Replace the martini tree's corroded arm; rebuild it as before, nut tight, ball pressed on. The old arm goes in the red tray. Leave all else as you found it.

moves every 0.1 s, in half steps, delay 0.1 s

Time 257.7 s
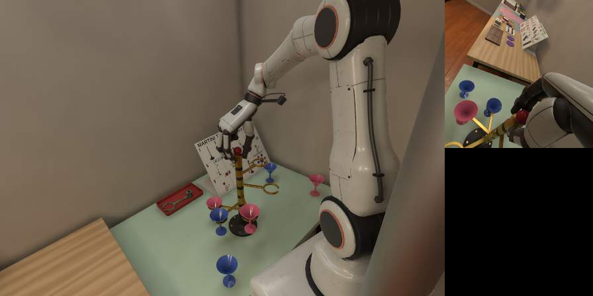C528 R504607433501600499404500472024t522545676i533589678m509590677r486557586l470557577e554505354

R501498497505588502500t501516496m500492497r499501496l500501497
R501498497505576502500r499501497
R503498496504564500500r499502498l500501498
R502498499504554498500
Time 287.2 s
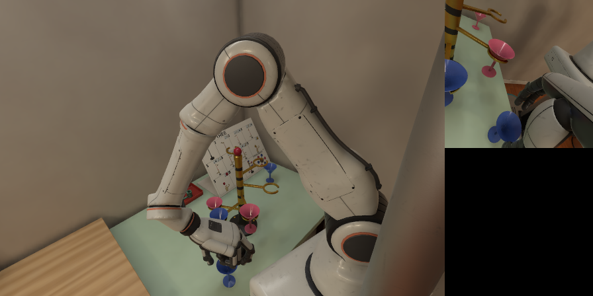C528 R488664371503600500600497503081t521515677i533617678m509617678r486557594l469555585e511517347

hold
hold
R500514500
R500530500
R501532502
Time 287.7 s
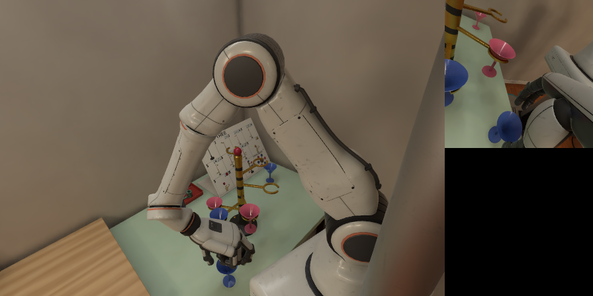C528 R488666371503600500600497503081t521515677i533617678m509617678r486557594l469555585e510518347

R503524501
R503512501
hold
R502498499
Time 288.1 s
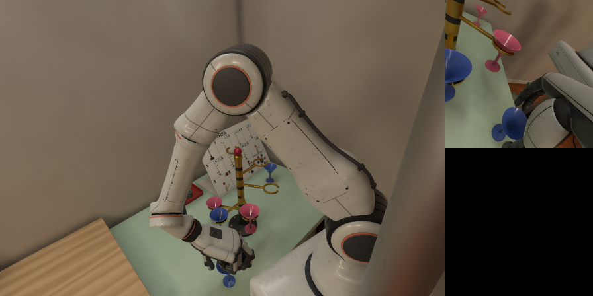C528 R488671371503600500600497503081t521515677i533617678m509617678r486557594l469555585e506521348

hold
hold
hold
Rt500505500i500495500m500494500
Rt500510500i500489500m500489500
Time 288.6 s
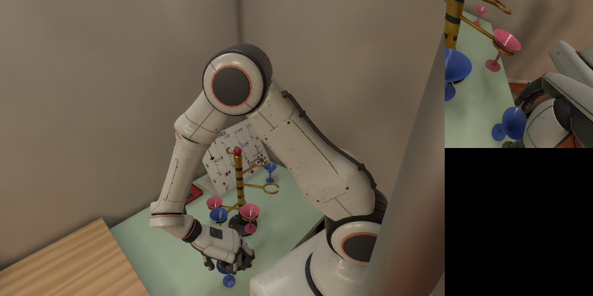C528 R488671371503600500600497503081t521515677i533617678m509617678r486557594l469555585e506521348

Rt500504500i500495500m500495500
Rt500502500r500500498l501500498
Rt500502500i500499500m500499500r500500497l501501497
Ri500498500r500500497
